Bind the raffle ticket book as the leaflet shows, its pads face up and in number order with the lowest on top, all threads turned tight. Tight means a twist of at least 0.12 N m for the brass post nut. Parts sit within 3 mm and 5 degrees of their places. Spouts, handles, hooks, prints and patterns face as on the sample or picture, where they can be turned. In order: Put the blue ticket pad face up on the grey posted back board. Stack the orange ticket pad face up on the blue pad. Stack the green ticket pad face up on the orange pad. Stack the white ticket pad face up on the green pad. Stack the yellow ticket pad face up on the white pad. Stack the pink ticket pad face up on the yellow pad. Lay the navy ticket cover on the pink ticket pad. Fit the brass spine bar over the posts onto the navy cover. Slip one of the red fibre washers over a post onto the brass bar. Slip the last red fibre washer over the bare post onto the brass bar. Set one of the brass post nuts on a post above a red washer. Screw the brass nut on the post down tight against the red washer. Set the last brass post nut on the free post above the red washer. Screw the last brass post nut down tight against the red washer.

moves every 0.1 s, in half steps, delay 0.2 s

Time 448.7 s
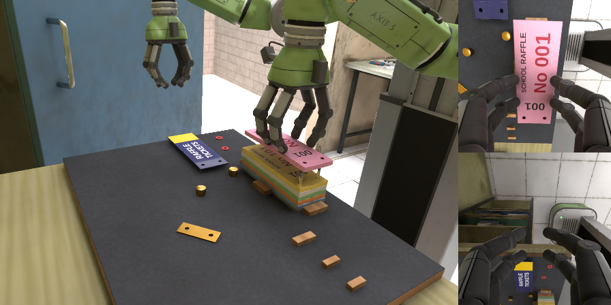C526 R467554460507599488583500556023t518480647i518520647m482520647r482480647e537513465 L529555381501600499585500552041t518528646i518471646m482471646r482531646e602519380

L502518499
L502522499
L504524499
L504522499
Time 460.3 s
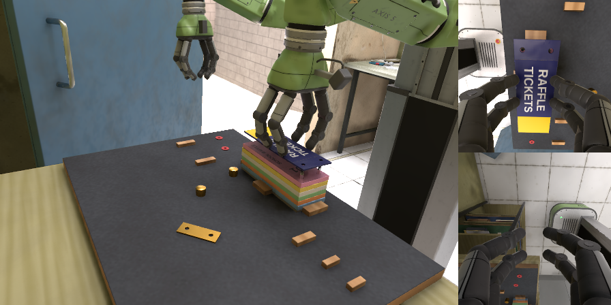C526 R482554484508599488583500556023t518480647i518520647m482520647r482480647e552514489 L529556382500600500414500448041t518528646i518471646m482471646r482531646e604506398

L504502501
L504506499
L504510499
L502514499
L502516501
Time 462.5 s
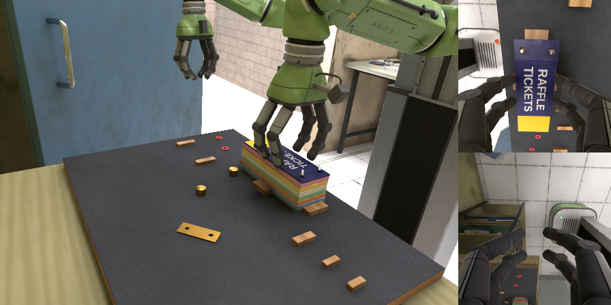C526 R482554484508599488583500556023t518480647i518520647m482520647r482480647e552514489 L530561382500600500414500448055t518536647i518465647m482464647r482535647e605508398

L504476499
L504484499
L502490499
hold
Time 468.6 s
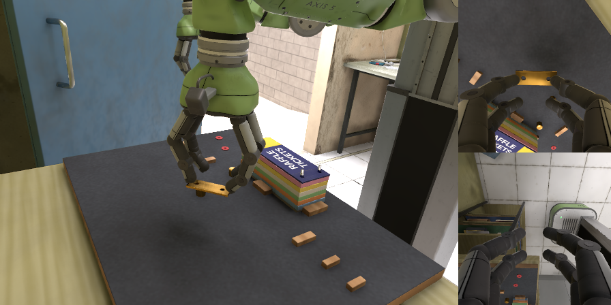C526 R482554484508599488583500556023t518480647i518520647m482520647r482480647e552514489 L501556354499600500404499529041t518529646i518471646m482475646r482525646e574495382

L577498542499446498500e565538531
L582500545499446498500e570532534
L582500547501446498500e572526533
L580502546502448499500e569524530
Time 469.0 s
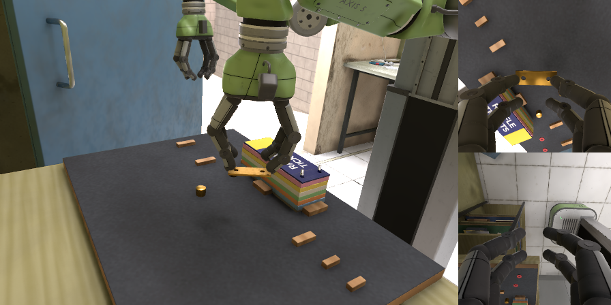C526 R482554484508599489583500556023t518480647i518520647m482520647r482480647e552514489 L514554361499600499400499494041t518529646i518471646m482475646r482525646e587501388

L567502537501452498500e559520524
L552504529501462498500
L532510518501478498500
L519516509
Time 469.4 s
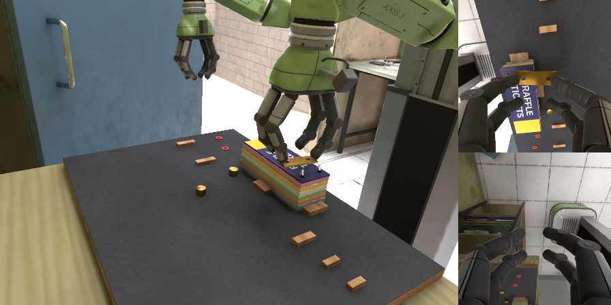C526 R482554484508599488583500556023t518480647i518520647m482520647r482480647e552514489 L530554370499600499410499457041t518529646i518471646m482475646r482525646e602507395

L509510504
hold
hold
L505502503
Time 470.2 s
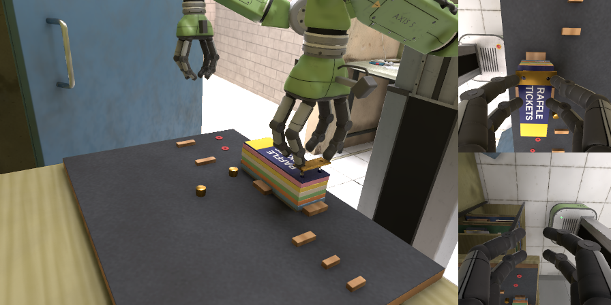C526 R482554484507599488583500556023t518480647i518520647m482520647r482480647e552514489 L535557373500600500414500449041t518529646i518471646m482475646r482525646e607509397

L502512499
L502510499
L502510499
hold
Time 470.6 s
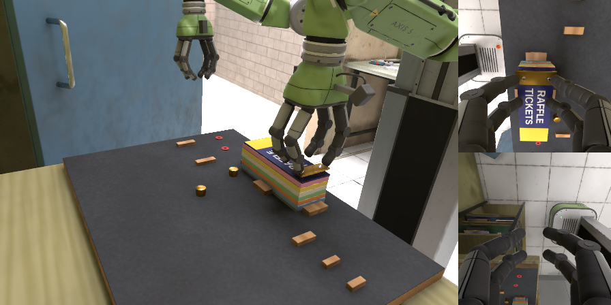C526 R482554484508599488583500556023t518480647i518520647m482520647r482480647e552514489 L535559373500600500414500449041t518529646i518472646m482475646r482525646e607511397

L504502501
hold
hold
hold
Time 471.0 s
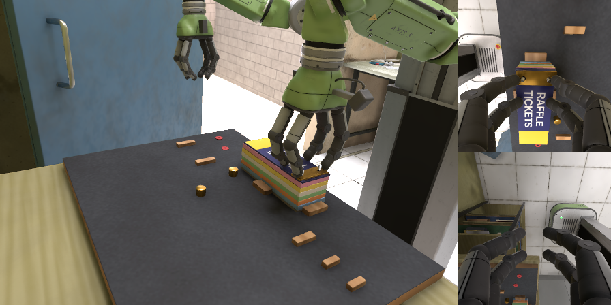C526 R482554484507599488583500556023t518480647i518520647m482520647r482480647e552514489 L535561373500600500414500449041t518529646i518472646m482475646r482525646e607511397

Lt500499500i500501500m500497500r500502500
Lt500503500i500496501m500493501r500507501
Lt500506500i500493501m500490501r500510501
Li500492501m500491501
Lt500506500
Li500498500
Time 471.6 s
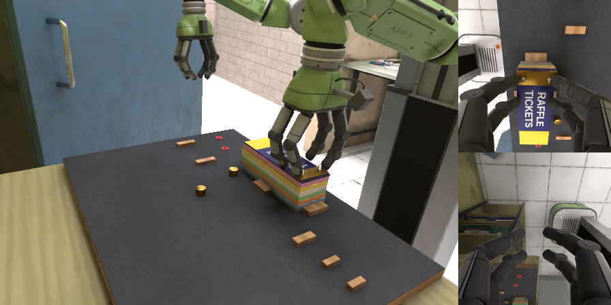C526 R482554484507599488583500556023t518480647i518520647m482520647r482480647e552514489 L535561373500600500414500449045t518531646i518470646m482470646r482530647e607512397

Lt500504501m500499500
L502496499t500505501i500497500m500497500r500504500
L502488499i500495500m500495500r500506500
L502478499
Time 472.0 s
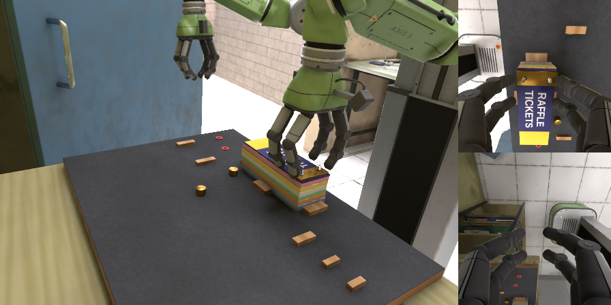C526 R482554484508599488583500556023t518480647i518520647m482520647r482480647e552514489 L535561373500600500414500449056t518537646i518465647m482465647r482534647e607512397

L502472501
L504472501
L502482499
L502494499
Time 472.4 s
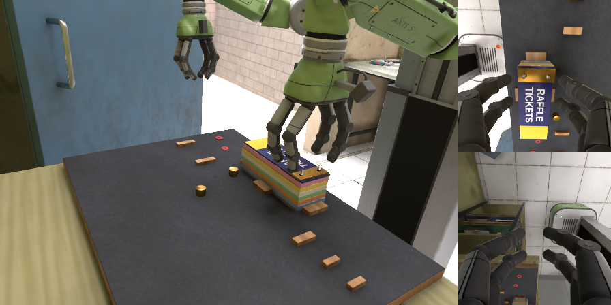C526 R482554484507599488583500556023t518480647i518520647m482520647r482480647e552514489 L535557373500600500414500449064t518541647i518460647m482461647r482540647e607510397

hold
hold
Lt500502500i500498500m500498500r500502500
Lt500510502i500490502m500490502r500510502
Lt500519502i500478502m500478502r500522502
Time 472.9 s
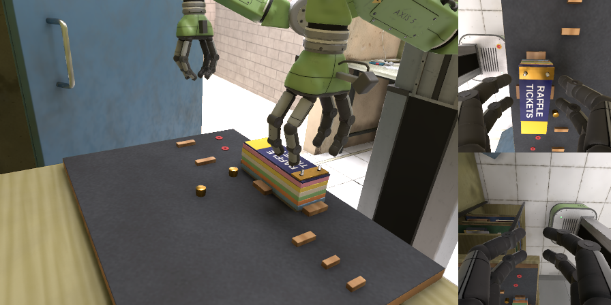C526 R482554484508599488583500556023t518480647i518520647m482520647r482480647e552514489 L535555373500600500414500449064t518541647i518460647m482460647r482540647e607509397

Lt500528500i500471500m500471500r500529500
Li500475498m500475498r500525498
Lt500514498
Lt500506498
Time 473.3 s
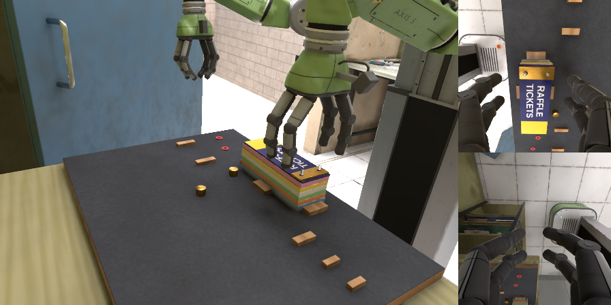C526 R482554484507599488583500556023t518480647i518520647m482520647r482480647e552514489 L535555373500600500414500449102t518559649i518441649m482441649r482559649e607509397

hold
hold
L498496507t500498500i500501500m500501500r500499500
L490492515500494500500t500488500i500507500m500507500r500493500
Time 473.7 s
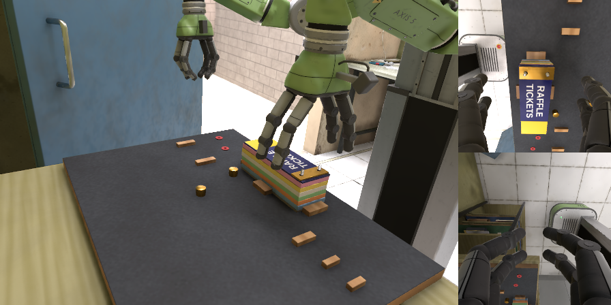C526 R482554484507599488583500556023t518480647i518520647m482520647r482480647e552514489 L535555373500600500414500449126t518573647i518426647m482427647r482574647e607509397

L477494529500472500500t500487500i500512500m500512500r500488500
L465496544500446500500t500489500m500511500r500489500
L450498558501428502500t500494499i500510499m500510499r500490499
L441498569501420502500t500495500i500510500m500511500r500490500
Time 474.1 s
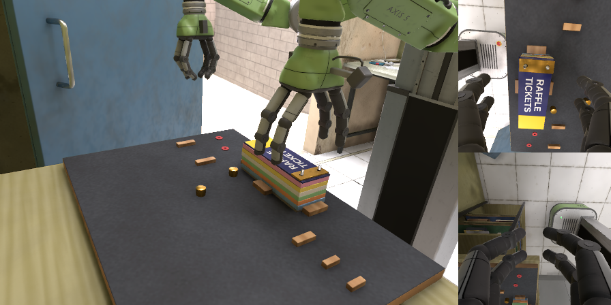C526 R482554484507599488583500556023t518480647i518520647m482520647r482480647e552514489 L532554377500600500419500441114t518564647i518433647m482433647r482567647e604509397

L439498576500418500500t500496500i500511500m500511500r500489500
L439498576500420500500t500495500i500511500m500512500r500488500
L439498576501420502500t500494500i500511499m500511498r500489499
L442498573501418502500t500493500i500511495m500511493r500489494
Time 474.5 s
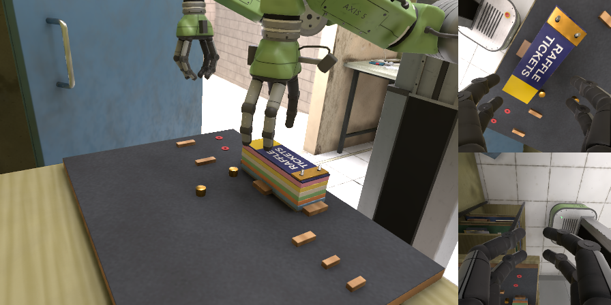C526 R482554484507599489583500556023t518480647i518520647m482520647r482480647e552514489 L520554391501600499464500407094t518556647i518445647m482446647r482554647e594511400

L450498564501420502500t500492500i500512489m500512487r500488488
L457500554501426502500t500492498i500513485m500512486r500487485
L465502544501442504500t500491494i500511488m500511490r500489489
L471504537501460504500t500491491i500510493m500511495r500490494
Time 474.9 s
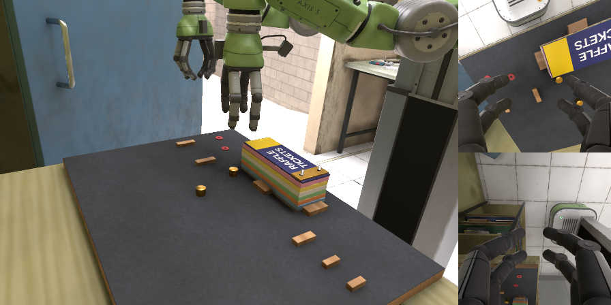C526 R482554484507599489583500556023t518480647i518520647m482520647r482480647e552514489 L507554407501600499522499403072t518548647i518460642m482461641r482539642e581512405

L481508526502480501500t500490488i500510498m500510498r500490498
L490510515t500489489i500505499m500506499r500494499
L497508505t500491493i500505500m500505500r500495500
Lt500492497i500504500m500503500r500496500
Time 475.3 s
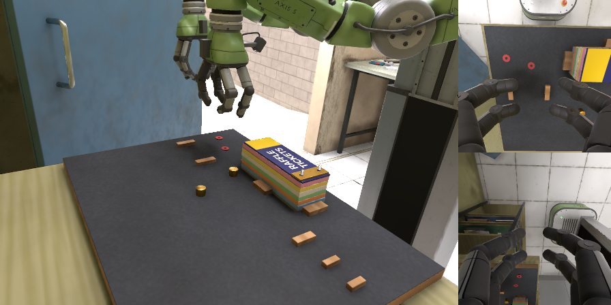C526 R482554484507599488583500556023t518480647i518520647m482520647r482480647e552514489 L500555415501600500552499414047t518536638i518473631m482474631r482526631e574511409

L504498499t500493499i500504500m500503500
Lt500493500
hold
Lt500501500i500501500m500501500r500499500
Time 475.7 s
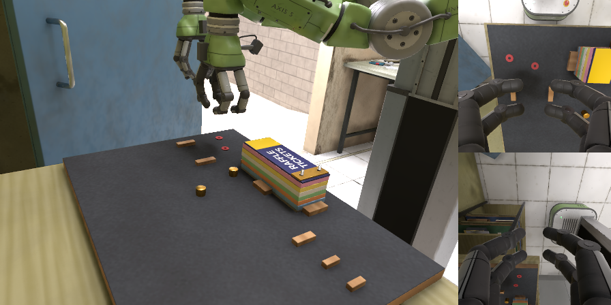C526 R482554484508599488583500556023t518480647i518520647m482520647r482480647e552514489 L499557416500600500552500414030t518525631i518479631m482479630r482521631e574512409

L502504499t500497498i500508497m500507497r500493497
L502514499t500500499i500501500m500501500r500499500
L504520499t500495498i500506497m500506497r500494497
L504522499t500499501i500496502m500496502r500504502
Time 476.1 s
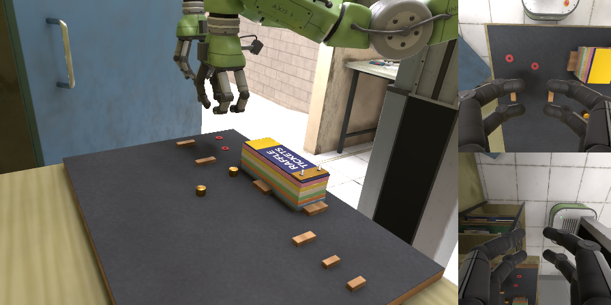C526 R482554484508599488583500556023t518480647i518520647m482520647r482480647e552514489 L499557416500600500552500414025t518522631i518481630m482481630r482519630e574512409

L504524499
L504524499i500496502
L504522499
L502522499
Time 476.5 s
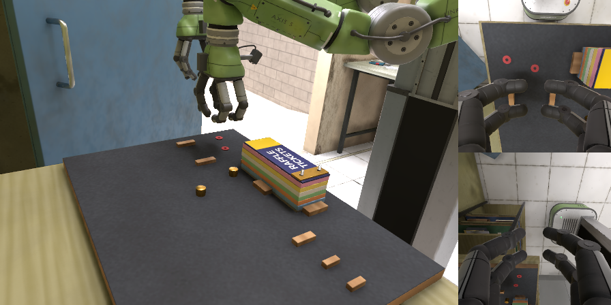C526 R482554484507599488583500556023t518480647i518520647m482520647r482480647e552514489 L499562416501600500552500414021t518519630i518482630m482482630r482518630e575514409

L502522499
L502522499
L504522499
L504522499
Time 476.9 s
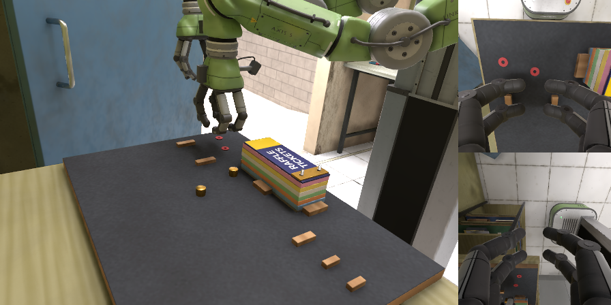C526 R482554484507599488583500556023t518480647i518520647m482520647r482480647e552514489 L499567416501600500552500414023t518519631i518481631m482480631r482520631e575516409

L504518499
hold
hold
hold
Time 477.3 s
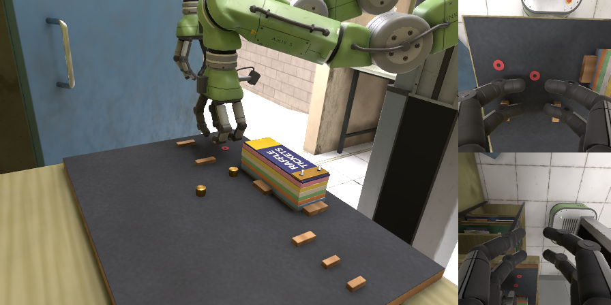C526 R482554484507599488583500556023t518480647i518520647m482520647r482480647e552514489 L499572416501600500552500414023t518519631i518481631m482480631r482520631e576518409

L502506499
L502514499
L504522499
L504524499
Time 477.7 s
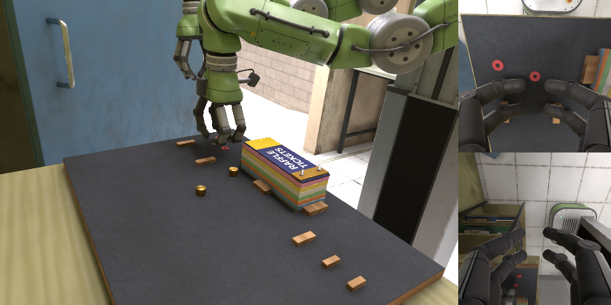C526 R482554484507599488583500556023t518480647i518520647m482520647r482480647e552514489 L499574416501600500551500414023t518519631i518481631m482480631r482520631e576518409

L504522499
L502516499
L502508499
hold
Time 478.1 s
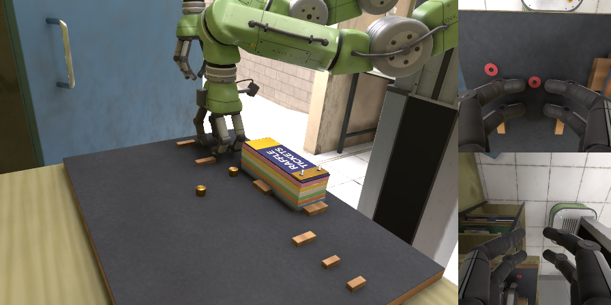C526 R482554484508599488583500556023t518480647i518520647m482520647r482480647e552514489 L499579416501600500551500414023t518519631i518481631m482480631r482520631e576519409

hold
Lt500496500i500503500m500503500r500497500
Lt500493500i500505500m500505500r500495500
Lt500494500i500505500m500505500
Lt500496500i500505500m500505500r500495500
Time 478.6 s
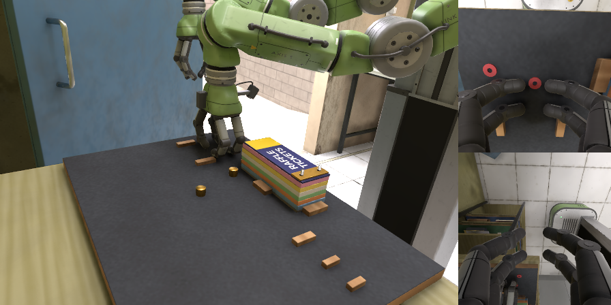C526 R482554484508599488583500556023t518480647i518520647m482520647r482480647e552514489 L499579416500600500552500414022t518519631i518481631m482480631r482520631e576519409

Lt500498500i500505500m500505500r500495500
Lt500498500i500505500m500505500r500495500
Lt500500499i500502500m500505500r500495500
Lt500502500i500500499m500505500r500495500
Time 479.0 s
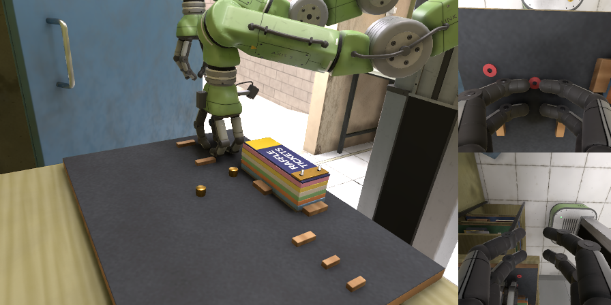C526 R482554484508599488583500556023t518480647i518520647m482520647r482480647e552514489 L499579416500600500552500414010t518513631i518487631m482486631r482514631e576519409

Lm500505500r500495500
Lm500505500r500495500
Lt500498499i500502499m500502499r500498499
Lt500495498i500506498m500504497r500496497
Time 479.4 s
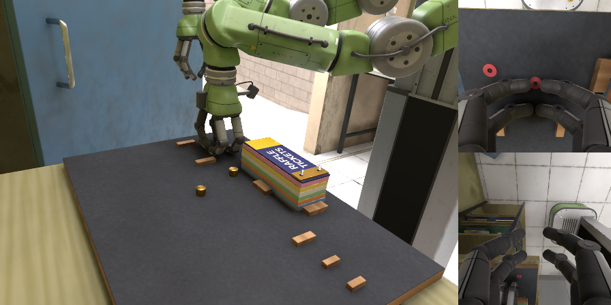C526 R482554484508599488583500556023t518480647i518520647m482520647r482480647e552514489 L499579416500600500552500414010t518514631i518488630m482492631r482509631e576519409

Lt500495498i500507498m500504497r500495497
Lm500504497
Li500507497r500496498
hold
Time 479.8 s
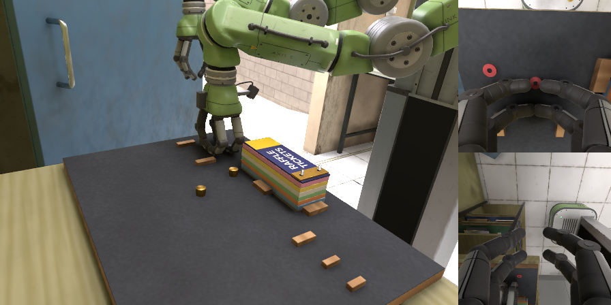C526 R482554484508599488583500556023t518480647i518520647m482520647r482480647e552514489 L499579416500600500551500414009t518513631i518488631m482494630r482506630e576519409

hold
L504490499
L504476499
L502454499
L505436494
L515424481
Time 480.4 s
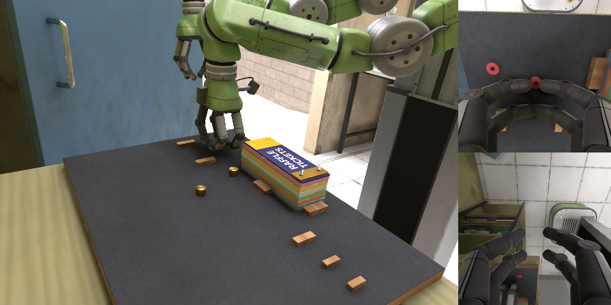C526 R482554484508599488583500556023t518480647i518520647m482520647r482480647e552514489 L499576416500600500551500414009t518513631i518488631m482494630r482506630e576519409

L526422461
L540442436
Re498502501 L549470419e537494469
L555490409
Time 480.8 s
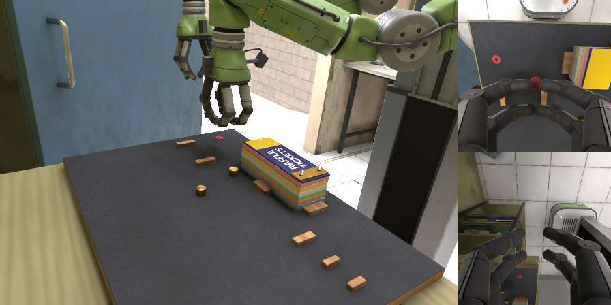C526 R482554484508599488583500556023t518480647i518520647m482520647r482480647e552514489 L502560410499600500551501414009t518513631i518488631m482494630r482506630e577516407

L556496407
L557502409
L555500409
L555500411
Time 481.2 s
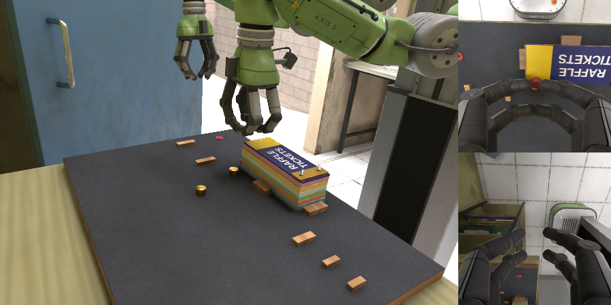C526 R482554484508599488583500556023t518480647i518520647m482520647r482480647e552514489 L514558391500600501551501414009t518513631i518488631m482494630r482506630e586517400

L555500411
L548500422
L540502436
L526508459
